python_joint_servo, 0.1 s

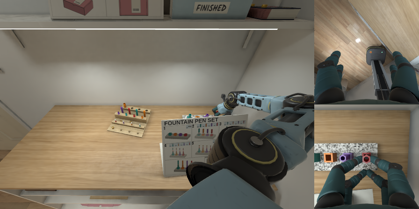R joints 88 115 -120 75 -82 40 -86, 209 -749 95, 24 -24 -94, -71 -70 0, 10, tips 19 -14 130, 19 13 130, -19 5 130, -19 -5 130. L joints 116 43 -101 86 -72 98 -47, 509 214 386, 0 0 -100, 0 -100 0, 112, tips 19 66 131, 19 -66 131, -19 -66 131, -19 66 131. Torso joints 775. Base. Head -46 41. Camera 111 -62 683, 52 -54 -66, -72 -70 0
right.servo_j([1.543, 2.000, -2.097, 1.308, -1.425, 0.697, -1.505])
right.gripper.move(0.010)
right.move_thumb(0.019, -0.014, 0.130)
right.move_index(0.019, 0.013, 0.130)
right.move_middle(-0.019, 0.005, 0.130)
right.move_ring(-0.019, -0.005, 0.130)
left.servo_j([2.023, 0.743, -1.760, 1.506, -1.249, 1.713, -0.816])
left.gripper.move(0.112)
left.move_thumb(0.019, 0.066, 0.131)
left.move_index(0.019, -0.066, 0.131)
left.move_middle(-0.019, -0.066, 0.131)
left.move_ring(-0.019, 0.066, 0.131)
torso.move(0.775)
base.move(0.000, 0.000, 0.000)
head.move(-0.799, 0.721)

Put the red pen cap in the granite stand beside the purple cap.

right.servo_j([1.541, 2.000, -2.104, 1.311, -1.430, 0.681, -1.489])
right.gripper.move(0.000)
right.move_thumb(0.019, -0.003, 0.125)
right.move_index(0.019, -0.004, 0.122)
right.move_middle(-0.019, -0.012, 0.120)
right.move_ring(-0.019, 0.012, 0.120)
head.move(-0.797, 0.721)
